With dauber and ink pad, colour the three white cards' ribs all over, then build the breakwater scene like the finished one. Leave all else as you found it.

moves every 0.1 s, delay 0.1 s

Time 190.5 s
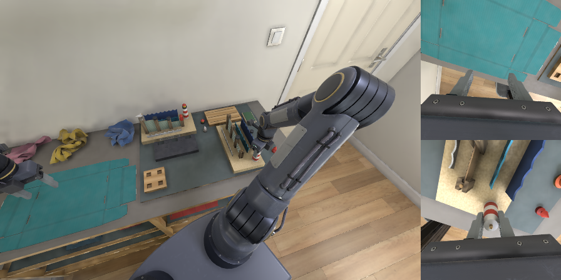C551 R560666362500600500573500569027e566546312 L356636304500600500587500550067e389555236 E464551

hold
R501502499
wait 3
R501501499
R501500499
hold
hold
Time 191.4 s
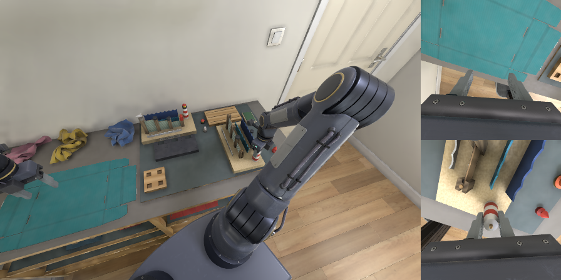C551 R560666362500600500573500569027e566546313 L356636304500600500587500550067e389555236 E464551

hold
hold
R500500499500500500514
hold
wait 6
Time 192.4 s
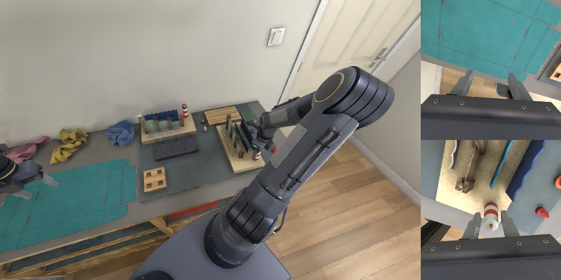C551 R559666362500600500573500569041e566546313 L356636304500600500587500550067e389555236 E464551

R501497499
R501490499
R501481500
R501470500
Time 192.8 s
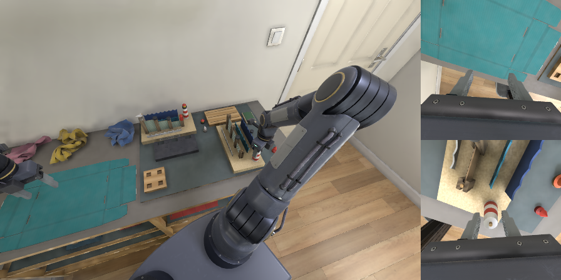C551 R560662362500600500573500569041e565544310 L356636304500600500587500550067e389555235 E464551

R502465501
R510474504500502500500
R519489509500505500500
R529506515500507500500
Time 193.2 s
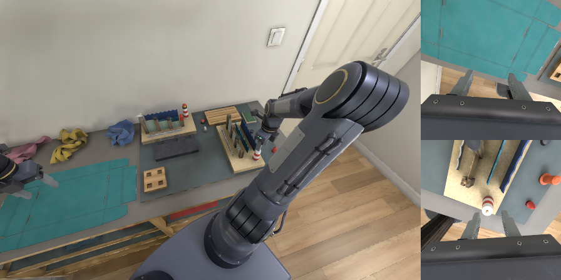C551 R563652364500600501574500567041e561541305 L357636304500600500587500550067e390555236 E464551

R535518519500508500500
R539526520500509500500
R538527519500509500500
R537527519500509500500
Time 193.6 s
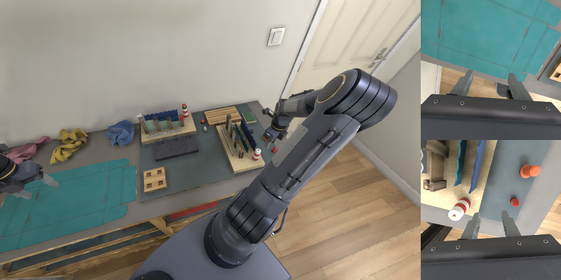C551 R577660372500600500581500558041e568547312 L356636304500600500587500550067e389555235 E464551

R534526518500509499500e523529519
R527521513500507499500e518524514
R518513508501504500500
R508505504501502500500
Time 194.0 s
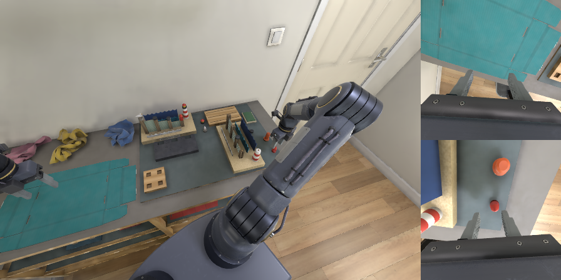C551 R589670378500600499587501549041e577559320 L356636303500600500587500550067e389555235 E464551

R502501500
hold
R500499499
R500500499
R500507499
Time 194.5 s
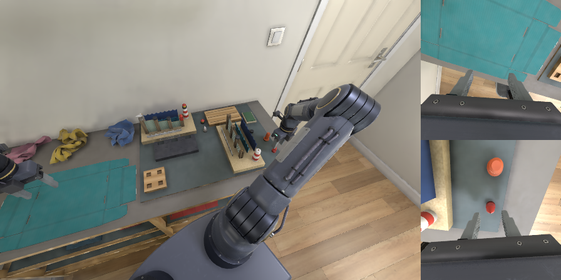C551 R591671379500600500588500547041e579561321 L356636304500600500587500550067e389555235 E464551

R500514499
R499520499
R499523500
R499522499
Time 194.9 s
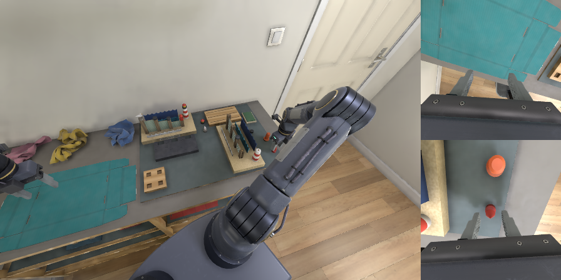C551 R591679379500600500588500548041e580565325 L356636304500600500587500550067e389555235 E464551

R500517500
R500509499
hold
hold
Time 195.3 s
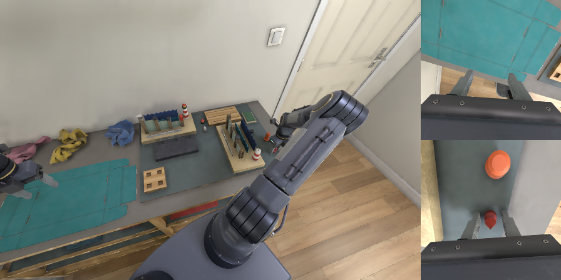C551 R591684380500600500588500548041e581568326 L356636303500600500587500550067e389555235 E464551

R500499499500500499479
R500499499
hold
hold
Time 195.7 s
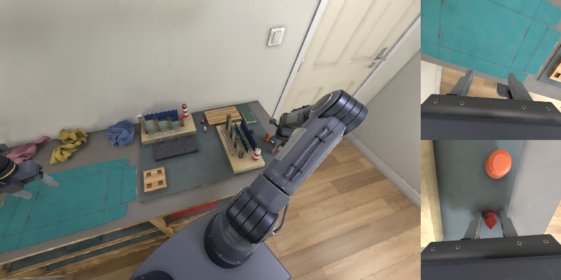C551 R591684380501600500588499548027e581568327 L356636303500600500587500550067e389555235 E464551

R500499499500500500494
hold
R500497499
R499490499
R497481498
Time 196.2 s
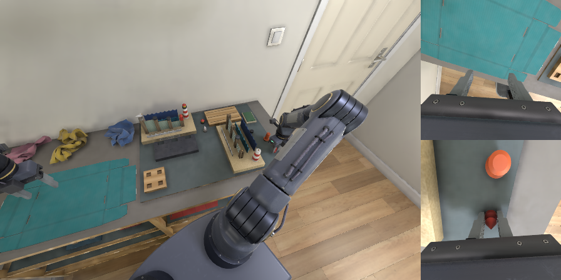C551 R591683379501600500588499548023e581568327 L356636303500600500587500550067e389555235 E464551

R488470496
R478463493
R468462491
R463465490
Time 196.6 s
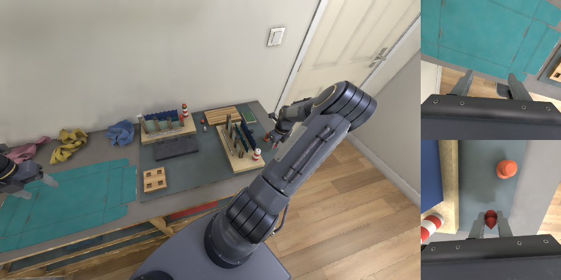C551 R584671378501600500588499548023e576559322 L356636304500600500587500550067e389555235 E464551

R461469489
R459473488
R456479488500500501500
R453485487
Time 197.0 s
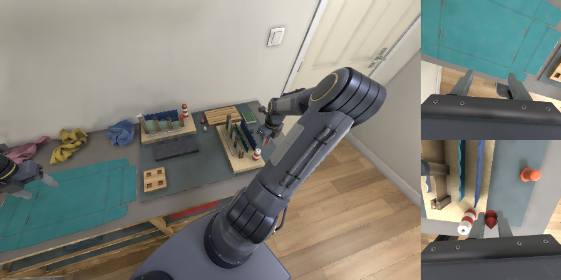C551 R567658374501600500588499548023e567548316 L356636304500600500587500550067e389555236 E464551

R452490487e490491492
R452493487
R460500488
R469507491
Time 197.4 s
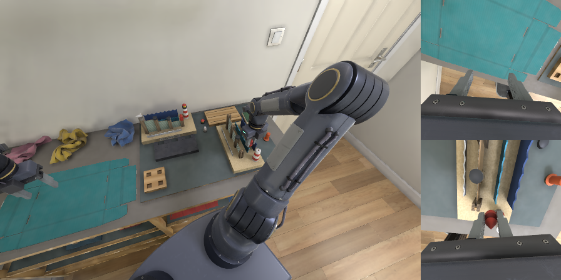C551 R547655369501600500588499548023e562544312 L357636304500600500587500550067e390555236 E464551

R482513495
R492514497
R498510498
hold
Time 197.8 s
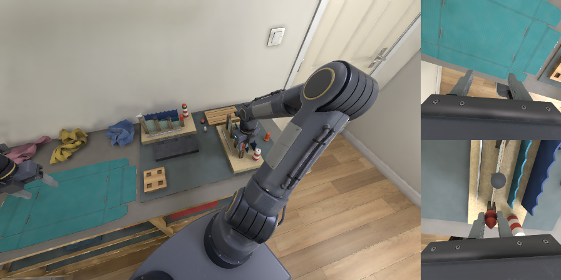C551 R541660367500600500588500548023e561545315 L357636303500600500587500550067e390555235 E464551

hold
hold
R501500499
R502501498
R503503497
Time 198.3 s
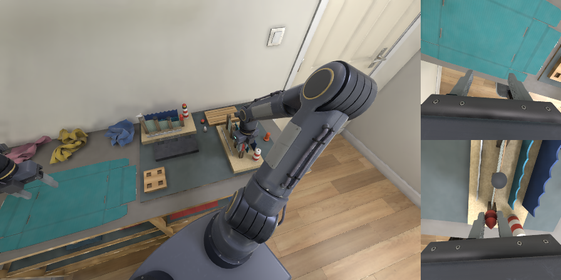C551 R541661367500600500588500548023e561545316 L357636303500600500587500550067e390555235 E464551

R503504497
R502504498
R501504498
R501505499
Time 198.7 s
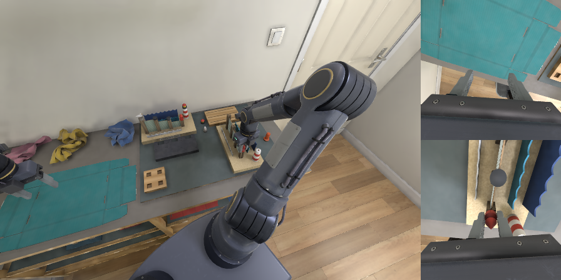C551 R541662366500600500588500548023e562546317 L357636303500600500587500550067e390555235 E464551

R500505499
R500503499
hold
hold
R501500499500500500513
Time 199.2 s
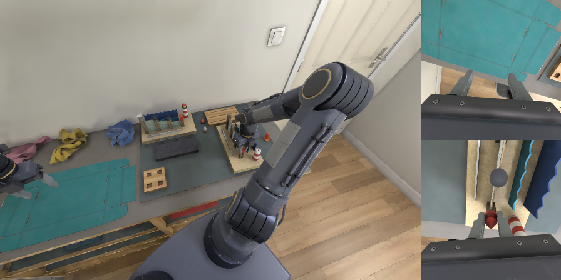C551 R542664366500600500588500548023e562547318 L357636304500600500587500550067e390555236 E464551

hold
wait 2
R500500499
hold
R500494499
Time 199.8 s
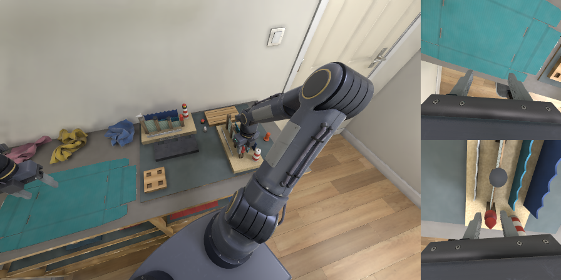C551 R542664366500600500588500547036e562547318 L357636303500600500587500550067e390555235 E464551

R500484499
R500473499
R500464499
R496465505500498500500
